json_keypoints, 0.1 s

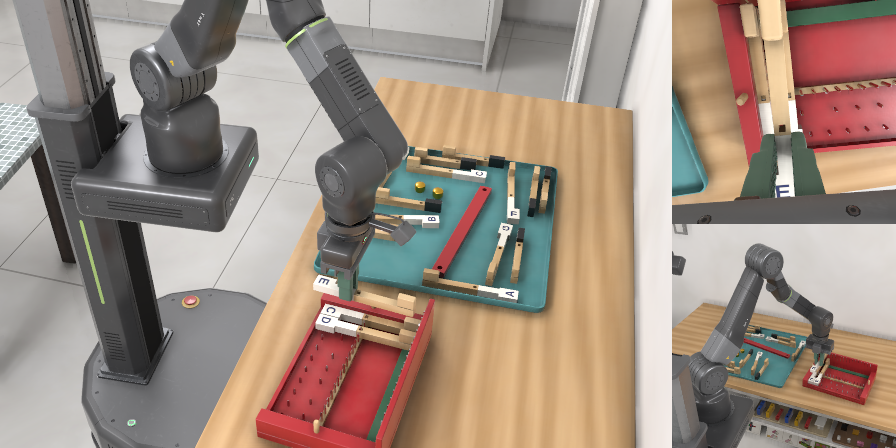R 446 -323 113, 0 0 -100, -17 -99 0, 12. Base. Camera 610 -1197 965, -16 76 -63, 98 20 -1
{"arm": {"points": [445.9, -323.5, 232.9, 448.3, -307.4, 112.9, 443.0, -338.8, 112.8]}, "base": [0.0, 0.0, 0.000]}

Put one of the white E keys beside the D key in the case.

{"arm": {"points": [447.9, -354.2, 231.8, 449.2, -344.6, 111.8, 446.1, -364.4, 111.9]}, "base": [0.0, -0.2, 0.000]}
